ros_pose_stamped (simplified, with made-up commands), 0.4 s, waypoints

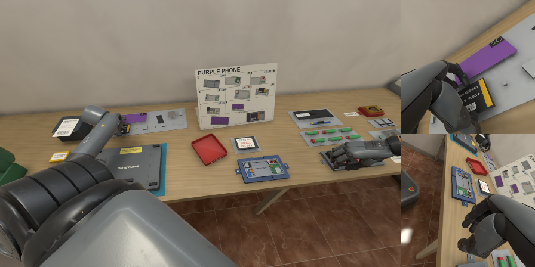R 650 -222 100, 0 -1 -100, -24 97 -1, 21, tips 17 28 124, 25 66 125, 6 66 125, -14 66 121. L 305 705 15, 1 0 -100, -60 -80 -1, 31, tips 17 -14 111, 27 -78 112, 6 -44 68, -13 -41 61. Base. Head 36 49. Camera 113 45 606, 53 38 -76, 59 -81 0
right_pose: {position: {x: 0.6503, y: -0.2218, z: 0.0998}, orientation: {x: -0.119, y: 0.993, z: -0.003, w: 0.001}}
right_gripper: {position: 0.0213}
right_thumb: {thumb_x: 0.0170, thumb_y: 0.0278, thumb_z: 0.1238}
right_index: {index_x: 0.0252, index_y: 0.0657, index_z: 0.1250}
right_middle: {middle_x: 0.0056, middle_y: 0.0656, middle_z: 0.1249}
right_ring: {ring_x: -0.0143, ring_y: 0.0660, ring_z: 0.1212}
left_pose: {position: {x: 0.3054, y: 0.7047, z: 0.0149}, orientation: {x: -0.949, y: 0.315, z: -0.003, w: 0.004}}
left_gripper: {position: 0.0308}
left_thumb: {thumb_x: 0.0173, thumb_y: -0.0138, thumb_z: 0.1112}
left_index: {index_x: 0.0268, index_y: -0.0785, index_z: 0.1123}
left_middle: {middle_x: 0.0056, middle_y: -0.0438, middle_z: 0.0678}
left_ring: {ring_x: -0.0133, ring_y: -0.0409, ring_z: 0.0606}
base: {forward: 0.0000, left: 0.0000, turn_left: 0.000}
head: {pan: 0.627, tilt: 0.856}

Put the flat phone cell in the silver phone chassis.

right_pose: {position: {x: 0.6506, y: -0.2217, z: 0.1003}, orientation: {x: -0.119, y: 0.993, z: -0.003, w: 0.001}}
right_gripper: {position: 0.0206}
right_thumb: {thumb_x: 0.0172, thumb_y: 0.0286, thumb_z: 0.1239}
right_index: {index_x: 0.0249, index_y: 0.0655, index_z: 0.1251}
right_middle: {middle_x: 0.0056, middle_y: 0.0657, middle_z: 0.1242}
right_ring: {ring_x: -0.0147, ring_y: 0.0658, ring_z: 0.1212}
left_pose: {position: {x: 0.3054, y: 0.7047, z: 0.0249}, orientation: {x: -0.949, y: 0.314, z: 0.000, w: -0.001}}
left_gripper: {position: 0.0161}
left_thumb: {thumb_x: 0.0180, thumb_y: -0.0162, thumb_z: 0.1110}
left_index: {index_x: 0.0268, index_y: -0.0750, index_z: 0.1113}
left_middle: {middle_x: 0.0056, middle_y: -0.0448, middle_z: 0.0665}
left_ring: {ring_x: -0.0133, ring_y: -0.0424, ring_z: 0.0588}
base: {forward: -0.0002, left: 0.0000, turn_left: -0.001}
head: {pan: 0.611, tilt: 0.852}
